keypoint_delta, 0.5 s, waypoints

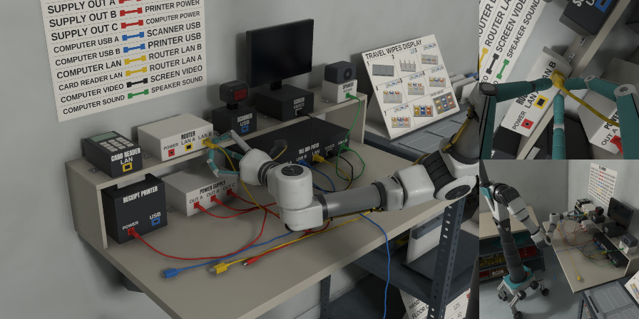R -64 586 1320, -59 6 80, 6 100 -3, 17, tips 0 -17 199, 13 8 199, -12 6 199. Base. Camera 1621, 0 42 91, 100 1 0

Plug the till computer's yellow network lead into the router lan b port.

R503499502500496501500505501t500497500i499499500m500500500 B500500500
